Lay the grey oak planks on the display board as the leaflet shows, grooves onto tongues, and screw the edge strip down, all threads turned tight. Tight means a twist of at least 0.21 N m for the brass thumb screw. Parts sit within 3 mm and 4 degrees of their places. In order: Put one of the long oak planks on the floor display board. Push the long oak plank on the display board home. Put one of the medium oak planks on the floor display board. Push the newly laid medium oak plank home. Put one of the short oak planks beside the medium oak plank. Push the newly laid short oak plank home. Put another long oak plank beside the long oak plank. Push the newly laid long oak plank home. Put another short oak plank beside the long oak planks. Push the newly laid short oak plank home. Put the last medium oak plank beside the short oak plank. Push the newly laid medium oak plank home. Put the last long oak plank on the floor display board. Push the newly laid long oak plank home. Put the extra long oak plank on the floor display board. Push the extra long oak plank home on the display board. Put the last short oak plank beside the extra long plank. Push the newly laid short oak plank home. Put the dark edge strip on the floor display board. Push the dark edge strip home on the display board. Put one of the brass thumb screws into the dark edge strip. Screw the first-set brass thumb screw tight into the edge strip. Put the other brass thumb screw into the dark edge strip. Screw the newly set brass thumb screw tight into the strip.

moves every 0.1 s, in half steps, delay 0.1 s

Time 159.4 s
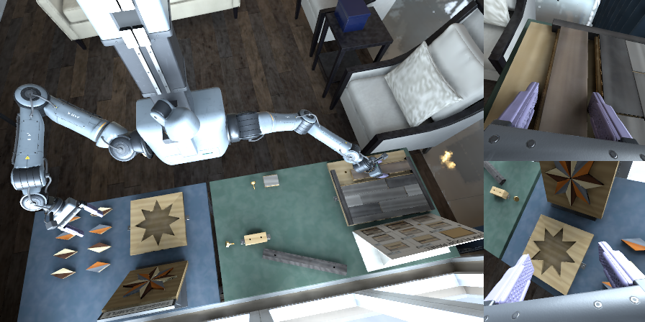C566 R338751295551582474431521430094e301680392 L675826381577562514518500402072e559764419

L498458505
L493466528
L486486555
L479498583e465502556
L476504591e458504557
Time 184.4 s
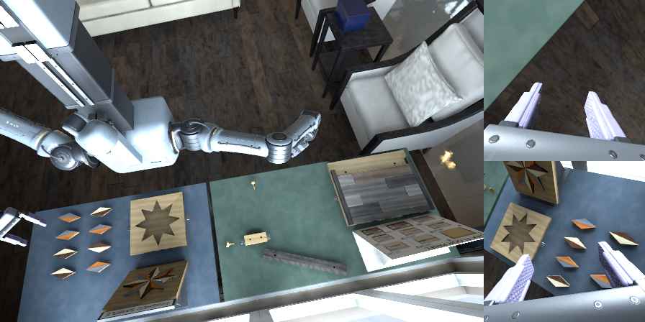C566 R283751286551582473431521431094e247680383 L546812398468595496436481574062e521708358

L478498398465510510500e499462525
L479496406469508510500e500474524
L489498443481506507500
L496500482
hold
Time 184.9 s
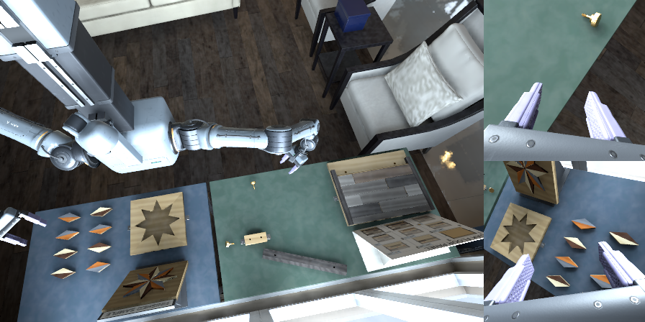C566 R283751286551582473431521431094e247680383 L542812379461589478442494581062e520702361

hold
L495498476490502502500e500490513
L491498453484504503500e501486520
L493500466487504502500
hold
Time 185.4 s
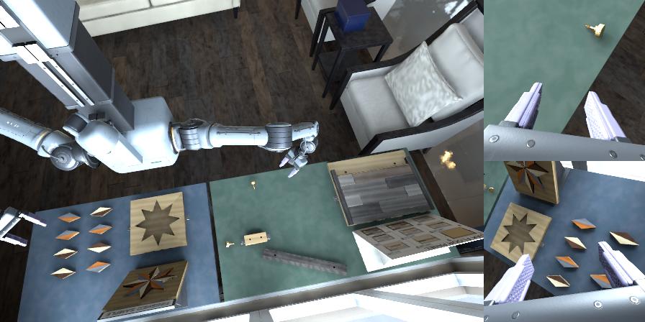C566 R283751286551582473431521431094e247680383 L541812372459587472444500583062e520701364

hold
hold
B500503495
B499510481
L504498498 B499518464
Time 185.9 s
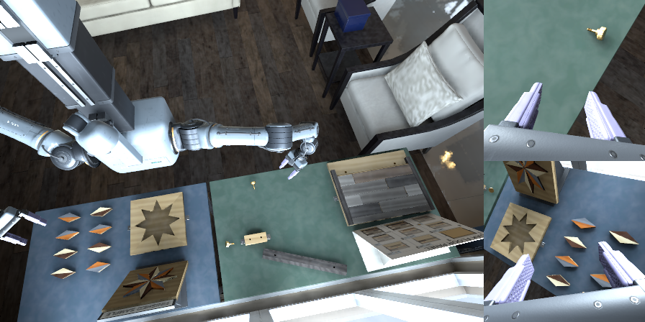C566 R283751288550582472429520433094e249680387 L542812369458587473446500584062e522701361

B499523454
B499522455
B499516467
B500508484
B499506487
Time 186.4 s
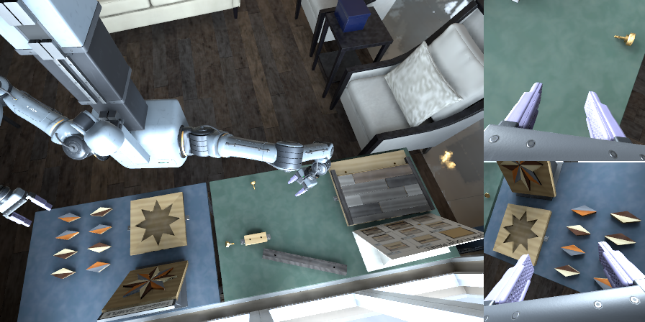C566 R282751304546582465421521443094e261680406 L550812348455587479458500591062e528701343

B497512474
B496520459
B496523453
B496520459
B497512476
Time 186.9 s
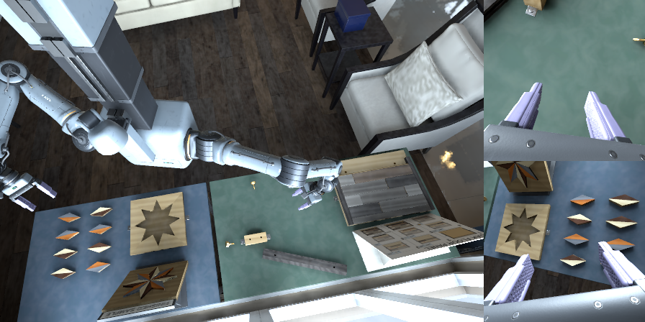C566 R282751321541582459413521454094e276680425 L554811328453587485471500596062e531701326

B498506488
B497508482
B494515465
B492521454
B492521455
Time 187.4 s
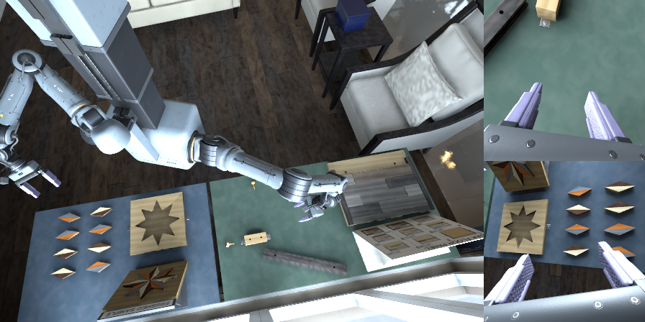C566 R283751335536582455409521464094e289680439 L554812313451587490481500598062e532701313

B494516467
B497508484
B497506487
B493511474
B490518458
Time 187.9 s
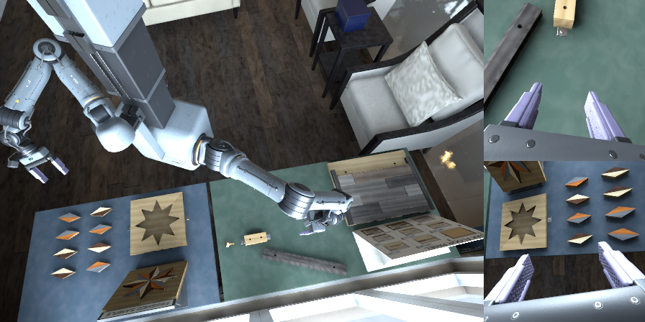C566 R286751349531582452406520473094e302680452 L552812299450587495491500600062e531701302

B489520453
L503498499 B490517460
B493510476
B496505488
B495507482
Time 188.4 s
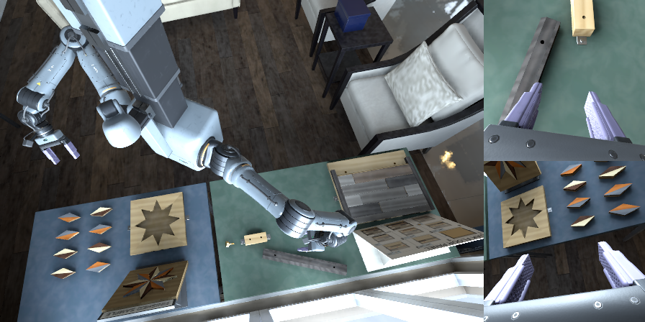C566 R292751366525582448403521485094e320680466 L551812285450587502503500600062e529701290

B490513465
B486518453
B486518454
B490513466
B495506485
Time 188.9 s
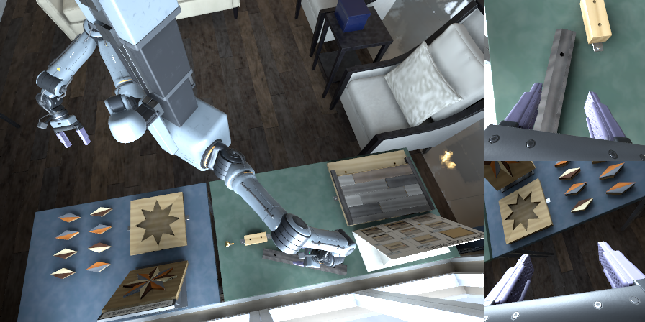C566 R301751387518582445402521500094e343680482 L545811268451587509518500598062e524701276

hold
hold
hold
hold
hold
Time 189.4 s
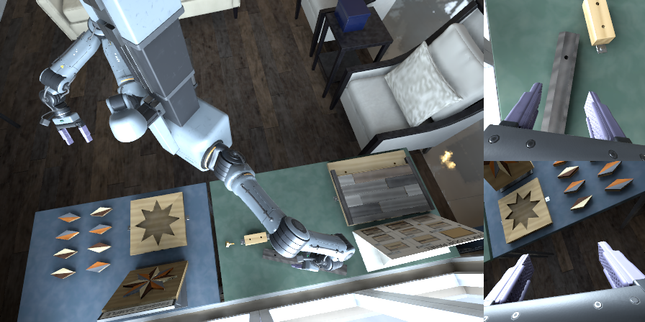C566 R301751387517582445402521500094e344680482 L544812268451587509518500598062e524701276

hold
L517518495
L534536489
L545546487
L550552486
L540558489500500500500
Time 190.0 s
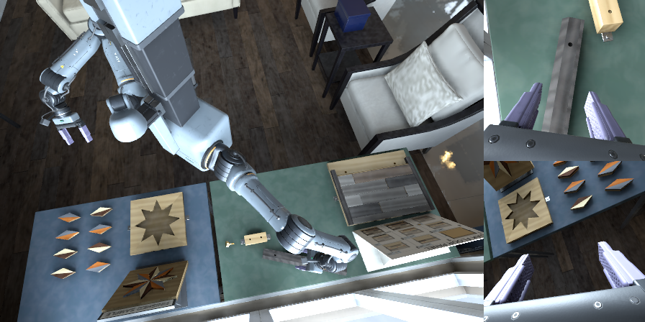C566 R301751387517582445402521500094e344680482 L552820265451587509519500598062e535711282

L526558492
L512544496
L503528499
L501514498
hold
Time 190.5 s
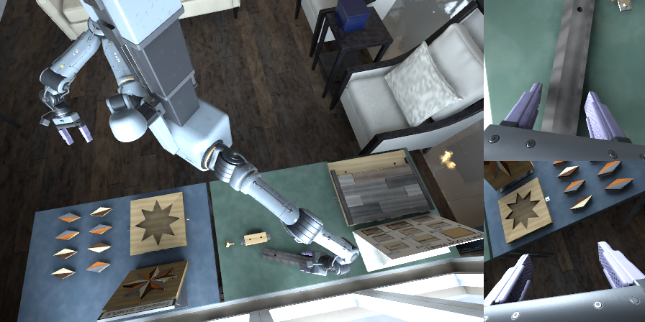C566 R301751387517582445402521500094e344680482 L557832264450586509519500598062e540719288

hold
L500500500500500500460
L500500500500500500460
L500500500500500500460
hold
L500500500500500500460
L500500500500500500460
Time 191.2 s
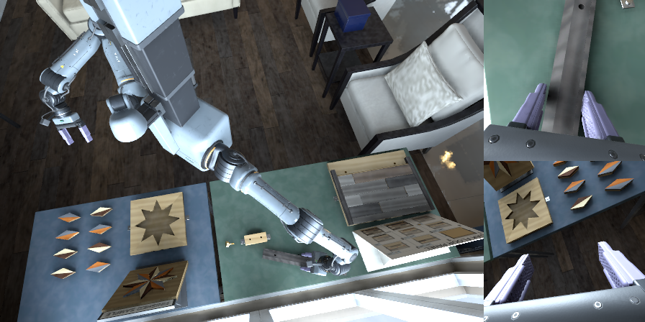C566 R301751387517582445402521500094e344680482 L557832264451587509519500598046e540719288

L500500500500500500490
L500500500500500500490
L500500500500500500490
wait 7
L498502499
hold
hold
L497476501
L495448502
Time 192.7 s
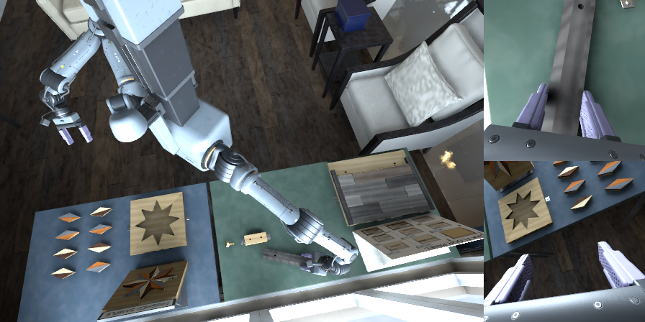C566 R301751387517582445402521500094e344680482 L557831264451586509518500598046e539718287

L483430513500502500500
L466426530501502503500
L444450550501502504500
L430480564
L436494564502500501500e448472468
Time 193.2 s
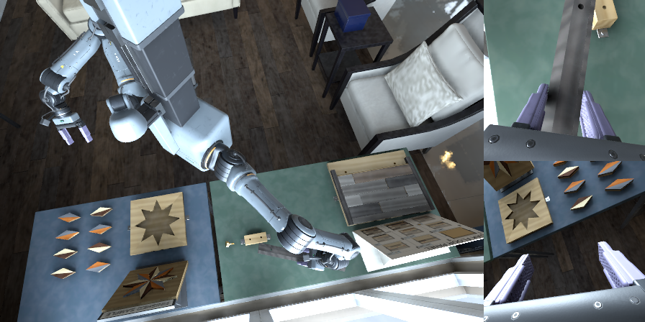C566 R301751387517582445402521500094e344680482 L547816272450586509519501598046e525704276

L453498549503498499500e464480481
L476500525
L495500509500500500500
hold
hold
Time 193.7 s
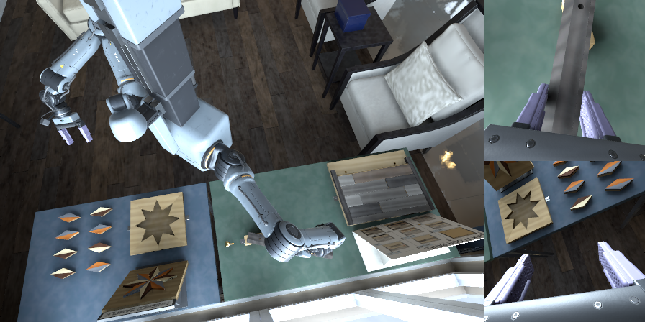C566 R301751387517582445402521500094e344680482 L539816281451587509519500598046e520702273

L500498500 B500499501
B497497511
B493493528
B489490544
B487488550
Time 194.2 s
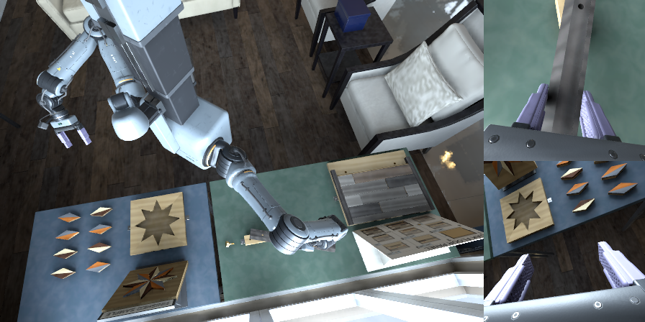C566 R300751381522582447402521492094e336680479 L546816294450587505511500599046e528702284

B487489546
B491492533
B496496516
B496497513
B492495526
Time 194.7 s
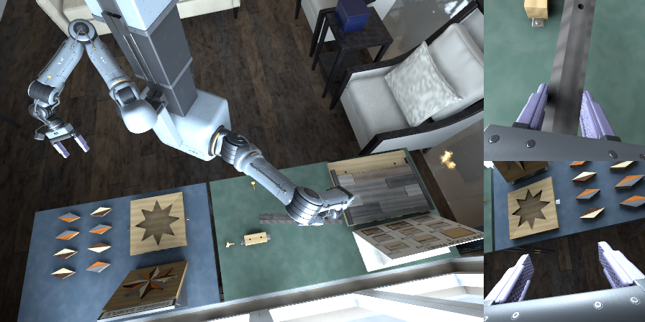C566 R301751372527582449404521481094e325680473 L555815313450586499499501600046e538702302

B487492542
B485490549
B486491544
B490494529
B495497513
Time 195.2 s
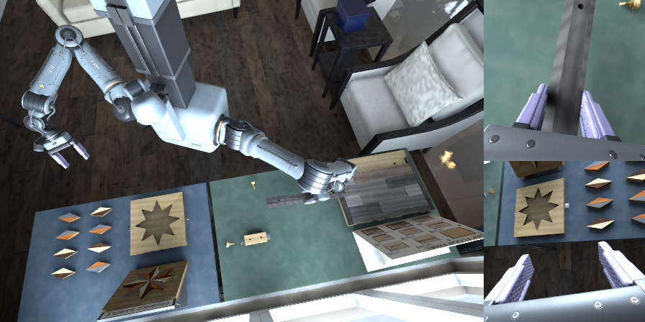C566 R305751361535582454408521467094e313680464 L565816342450586492484500599046e550702328

B496498515
B491496530
B485494545
B483493550
B485494543
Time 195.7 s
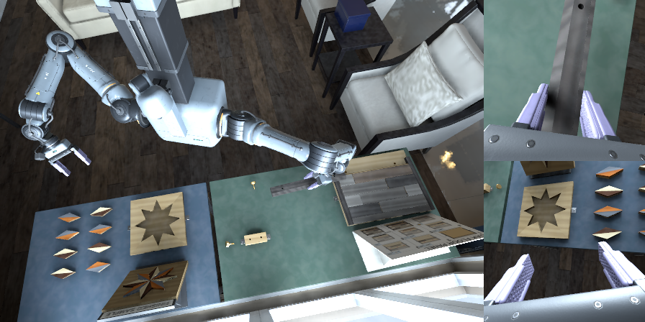C566 R310751352540582459413521455094e305680456 L571816367452587486472500596046e558702350

B490496527
hold
hold
hold
hold
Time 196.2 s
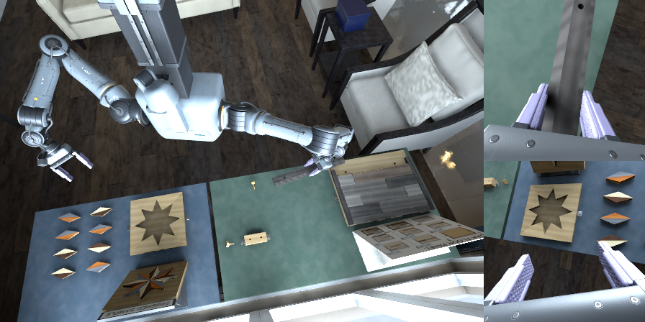C566 R312751349542582461415521451094e303680453 L572816375453587483467500595046e560702359

hold
hold
hold
L511498501500488500500
L524498503500476500500
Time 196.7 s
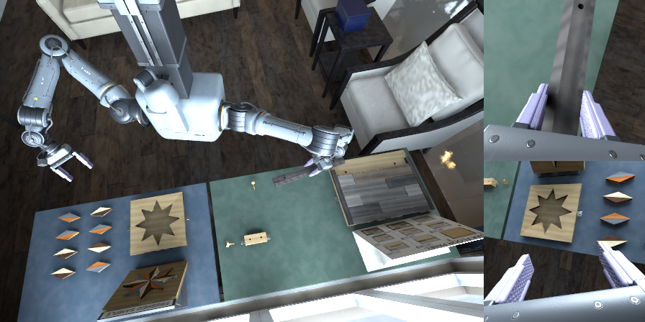C566 R312751349542582461415521451094e303680453 L573816375453587482464500593046e560702360

L532496504500470500500
L537496503500466500500e518496543
L538496502500464500500e517490548
L538496504500464500500
L539496506500464500500
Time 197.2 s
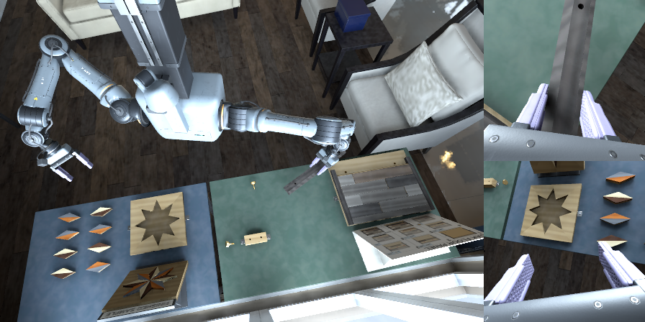C566 R312751349542582461415521451094e303680453 L582815377462586468435500576046e565701371

L539496503499464498500e510502531
L538496504499464498500e509496532
L539496506500464500500e508500528
L539496506500464500500
L541496505500464500500
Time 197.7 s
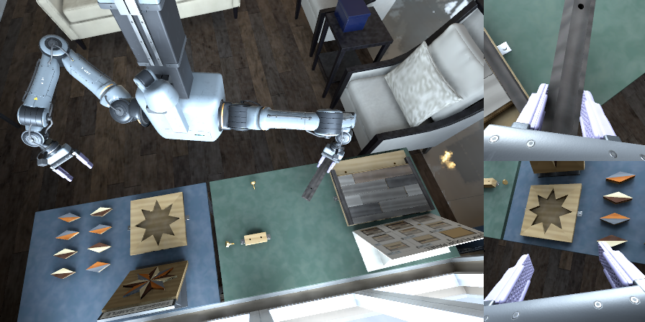C566 R312751349542582461415521451094e303680453 L593814378475586456413500549046e567702379

L541496505500464500500
L539496506500464500500
L539496506500464500500
L539496506500464500500
L541496508500464500500
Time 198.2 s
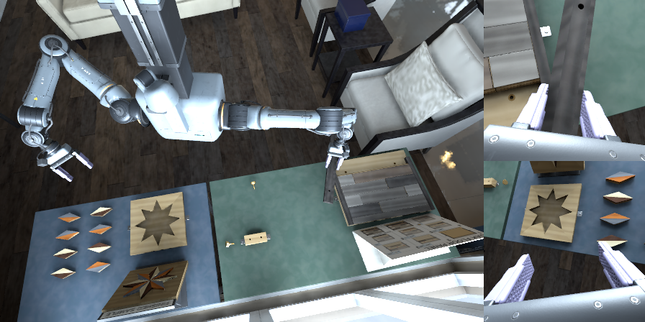C566 R312751349542582461415521451094e303680453 L605813380492586450401500515046e568703381

L541496508500462500500
L539496509502462499500
L539496509500464497500
L541496508499464498500
L541496508500464500500
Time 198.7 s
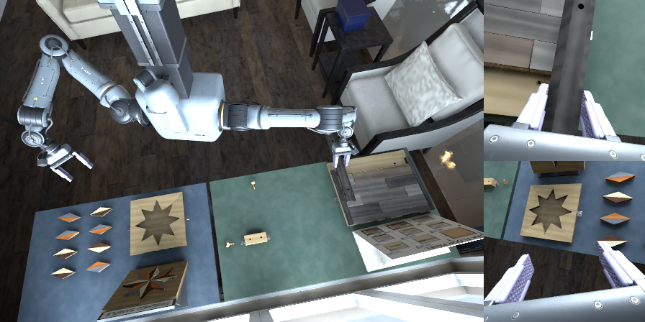C566 R312751349542582461415521451094e303680453 L616813382511586451402500479046e568702382

L540496510500464500500e498498491
L540496510500464500500e497502484
L540496510500464500500e495498485
L539496509502464499500
L537496510500464500500
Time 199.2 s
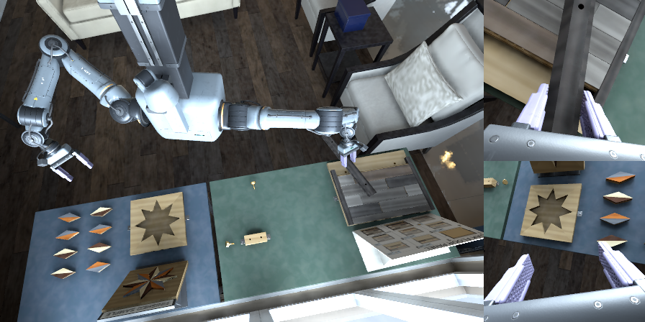C566 R312751349542582461415521451094e303680453 L627812385527587458416500446046e567701380

L539496512500464500500
L539494512502464499500
L539494509500464500500
L537496510500464500500
L537496513502464499500
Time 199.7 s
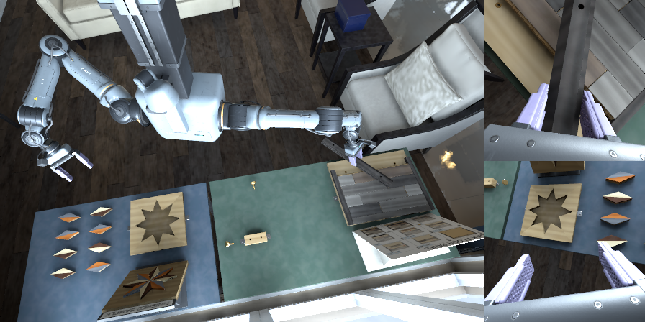C566 R312751349542582461415521451094e303680453 L637811388540587470441500420046e566698379

L539496512499464498500
L539494512499464498500
L537494513502464499500
L536494511500464500500
L536496511500464500500
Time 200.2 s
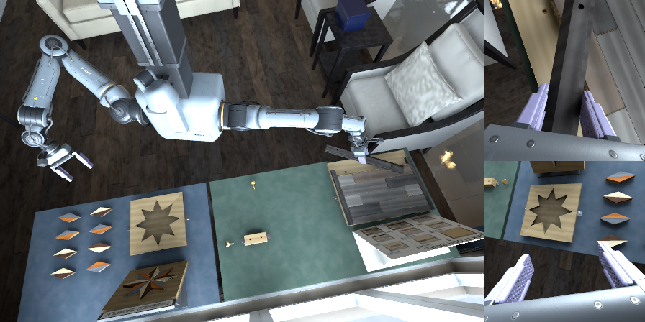C566 R312751349542582461415521451094e303680453 L648810391548587486473500404046e566697378

L536496511500464500500
L536494511502464499500
L534496513502466499500
L529496509500470500500
L522496507500478500500
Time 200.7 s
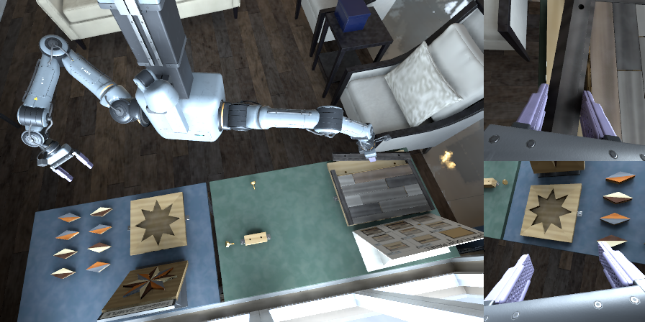C566 R312751349542582461415521451094e303680453 L657810394550587503506500400046e567700379

L514496504500488500500
L504498502
hold
hold
hold
hold
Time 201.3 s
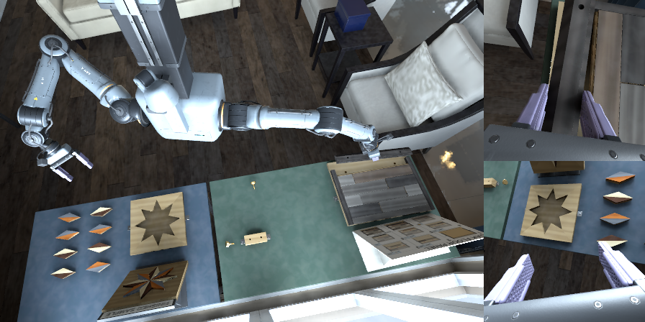C566 R312751349542582461415521451094e303680453 L659810395549587506512500401046e567700379

hold
L502498499
hold
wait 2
L498520501
L498542501
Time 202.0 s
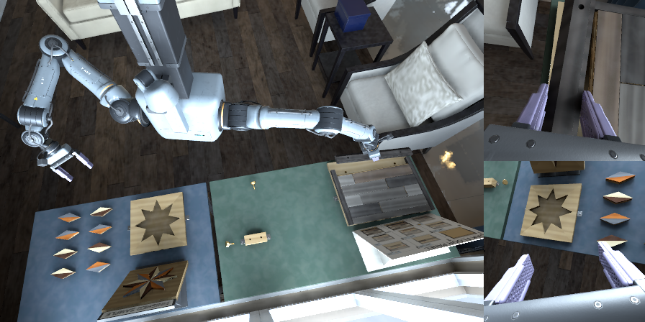C566 R312751349542582461415521451094e303680453 L659811395549587506511500401046e567702380

L498558501
L501560502
L500552500
L502536499
L510520502
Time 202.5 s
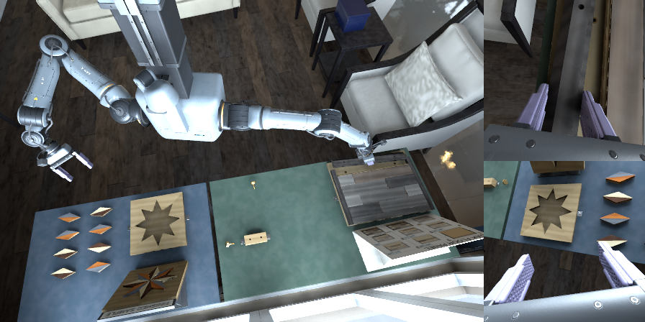C566 R312751349542582461415521451094e303680453 L659826395549587506512500401046e570713384

L518506503
L513500502
hold
L508498501500500497500
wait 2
L505498496500498497500
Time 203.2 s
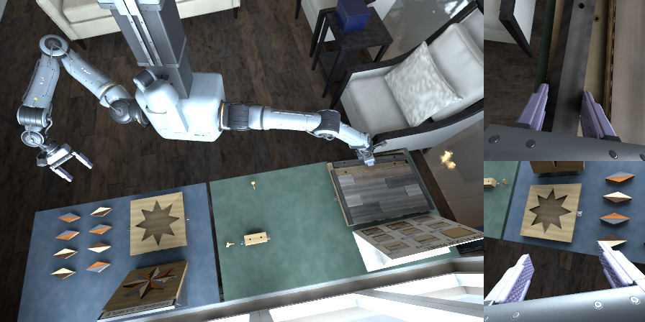C566 R312751349542582461415520451094e303680453 L660827395549587506511500401046e570715385

L502498490500496497500
L501498486499494498500
L503498485499494498500
L502498487502494499500
L502500487500496500510
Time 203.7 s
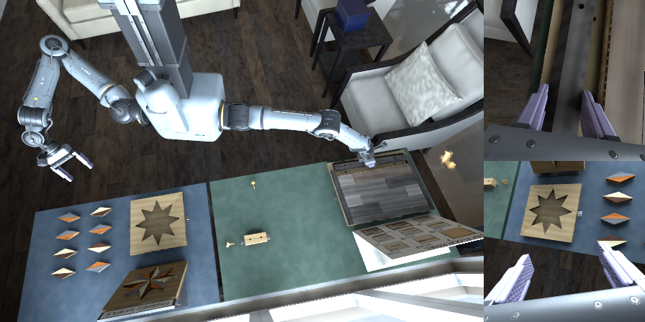C566 R312751349542582461415521451094e303680453 L661827392549587508516500401046e570715384

hold
hold
hold
hold
hold
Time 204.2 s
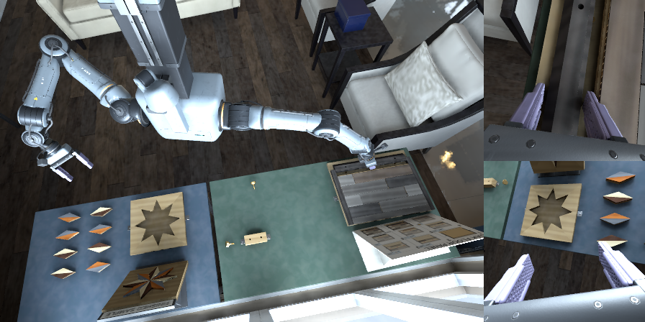C566 R312751349542582461415521451094e303680453 L661827391549587508517500401056e570715384

L500496500
L500476500
L498458504
L495466522
L491486545500498500500
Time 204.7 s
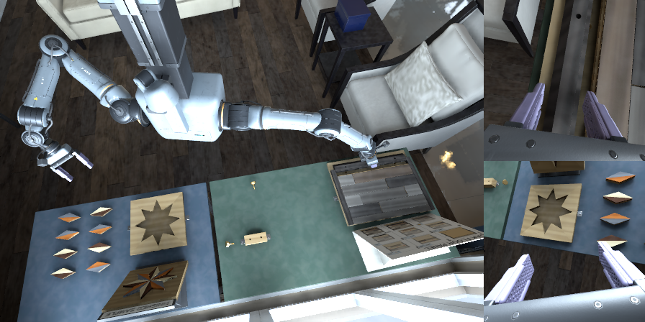C566 R313751349542582461415521451094e303680453 L660821393549587508517500401056e569709382

L485498565
L483504572
L489518552
L495532525
L501530507
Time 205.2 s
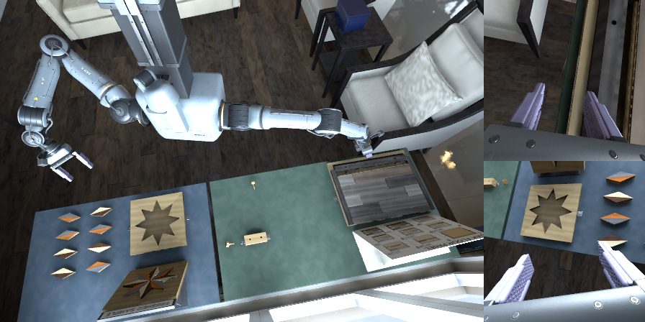C566 R312751349542582461415521451094e303680453 L657824407549587509518500402056e570712385

L502522496
L503512479
L504504465
L506500466
L505498475
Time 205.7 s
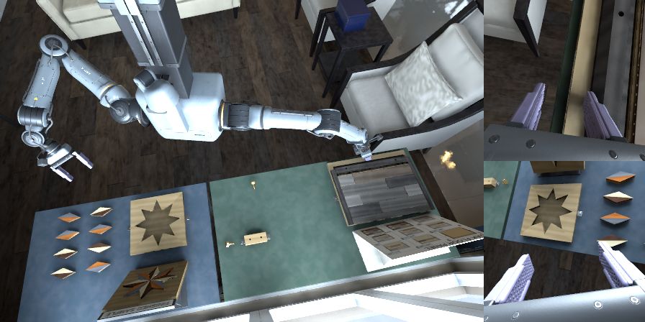C566 R312751349542582461415521451094e303680453 L658827403549587509518500402056e570714385

L503498485
L502498490
hold
hold
L500498506
L497490515500500500496
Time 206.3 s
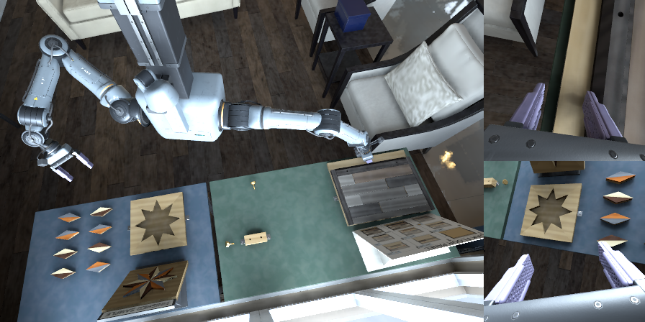C566 R312751349542582461415521451094e303680453 L658827401549587509518500402056e570714385

L493462516500502500500
L487434509502504499500
L464434486500510497500e480434454
L436452465499518496500e472430448
L417478452500524494500e471438457
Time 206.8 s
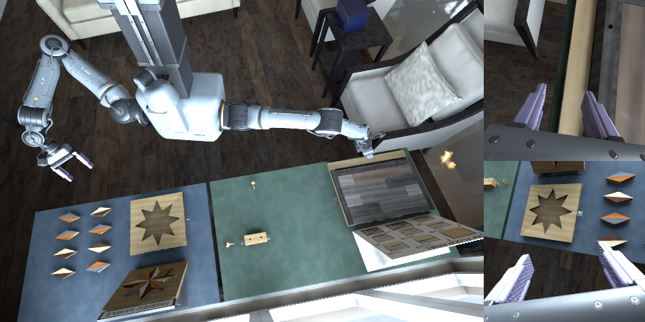C566 R313751349542582461415521451094e303680453 L652814401551586506512500401052e566699376

L411496445500526494500
L412504443500526494500
L414504442500528494500
L411504442500528494500
L411502442499526496500
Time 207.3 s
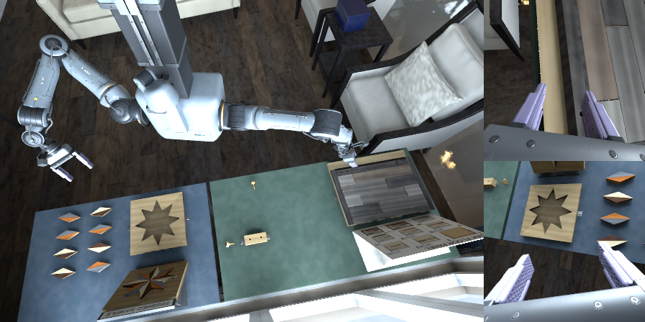C566 R312751349542582461415521451094e303680453 L628813385556582492486500401052e559688367

L412502443498526494500
L412502443498526494500e487484490
L411504442498526494500e489486493
L411504442496526495500e492492494
L411502442496526495500e495496494
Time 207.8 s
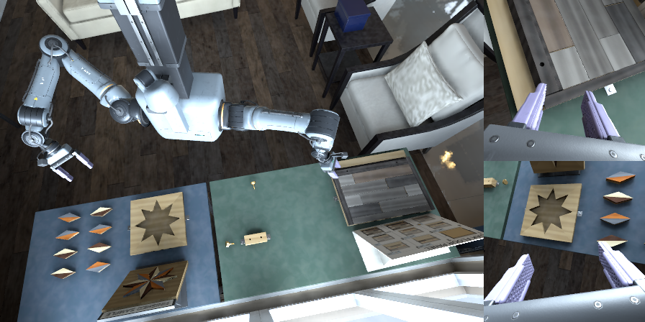C566 R312751349542582461415521451094e303680453 L603813369557579477462500408052e555684363

L411502442496526495500
L411502442496526495500
L411504442496526495500
L411504442496528495500
L410502443496528495500
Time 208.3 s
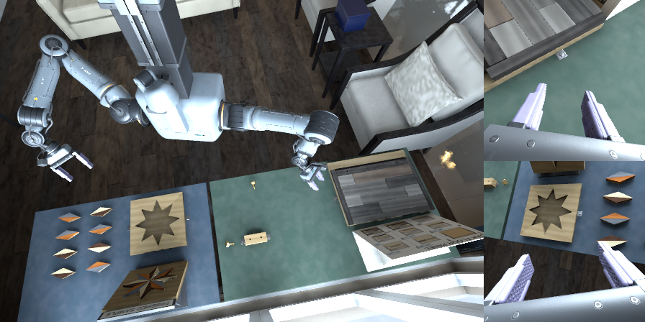C566 R312751349542582461415521451094e303680453 L578814352553575460440500420052e555686362

L410502443496526495500e520530514
L408502442495526497500e526540518
L407502440495526497500
L408502442495526497500e537568537
L411502442493528495500e555590574
